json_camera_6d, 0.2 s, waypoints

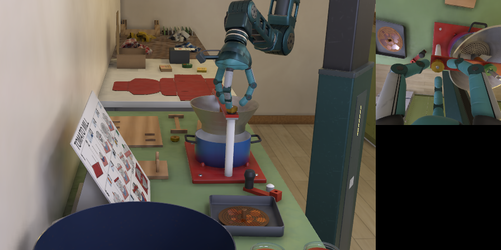R 119 -66 1453, -3 96 29, 32 -27 91, 42, tips 0 -30 153, 26 15 153, -25 15 153. Base. Camera 1356, 2 -96 -30
{"arm": {"position": [0.119, -0.066, 1.453], "rotation": [-0.947, -0.116, 0.301, 0.321, -0.265, 0.909], "gripper": 0.042, "thumb": [0.000, -0.030, 0.153], "index": [0.026, 0.015, 0.153], "middle": [-0.025, 0.015, 0.153]}, "base": [0.000, 0.000, 0.000]}

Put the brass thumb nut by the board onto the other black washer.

{"arm": {"position": [0.104, -0.097, 1.464], "rotation": [-0.964, -0.099, 0.247, 0.265, -0.277, 0.924], "gripper": 0.042, "thumb": [0.000, -0.030, 0.152], "index": [0.026, 0.015, 0.153], "middle": [-0.025, 0.015, 0.153]}, "base": [0.000, 0.000, 0.000]}
